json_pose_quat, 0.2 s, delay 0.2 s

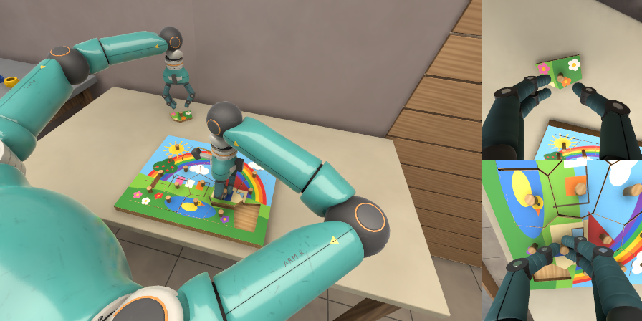R 436 -91 816, 0 0 -100, 95 31 0, 3, tips 0 -11 145, 12 8 147, -12 11 147. L 668 300 825, -1 0 -100, 59 -80 0, 31, tips 0 25 145, 12 -24 146, -12 -23 146. Base. Camera 124 -325 1325, 61 37 -70, 57 -82 6
{"right": {"position": [0.436, -0.091, 0.816], "rotation": [0.000, 0.587, 0.810, -0.002], "gripper": 0.003, "thumb": [0.000, -0.011, 0.145], "index": [0.012, 0.008, 0.147], "middle": [-0.012, 0.011, 0.147]}, "left": {"position": [0.668, 0.300, 0.825], "rotation": [0.001, 0.950, 0.313, -0.003], "gripper": 0.031, "thumb": [0.000, 0.025, 0.145], "index": [0.012, -0.024, 0.146], "middle": [-0.012, -0.023, 0.146]}, "base": [0.000, 0.000, 0.000]}

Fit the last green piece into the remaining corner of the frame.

{"right": {"position": [0.436, -0.091, 0.809], "rotation": [0.012, 0.594, 0.804, 0.003], "gripper": 0.001, "thumb": [0.000, -0.009, 0.145], "index": [0.012, 0.007, 0.147], "middle": [-0.012, 0.010, 0.146]}, "left": {"position": [0.668, 0.300, 0.805], "gripper": 0.023, "thumb": [0.000, 0.021, 0.145], "index": [0.012, -0.020, 0.146], "middle": [-0.012, -0.019, 0.146]}}
